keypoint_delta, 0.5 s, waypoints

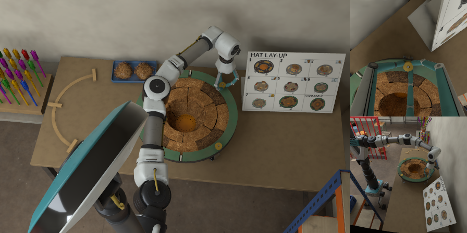R 178 1610 1025, 0 100 0, 33 0 -94, 22, tips 0 -19 197, 15 6 198, -10 13 197. Base. Camera 1748, -2 88 47, 100 2 0

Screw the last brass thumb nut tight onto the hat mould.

R503500500513499484491499515t500519494i467499487m512467489 B500500500
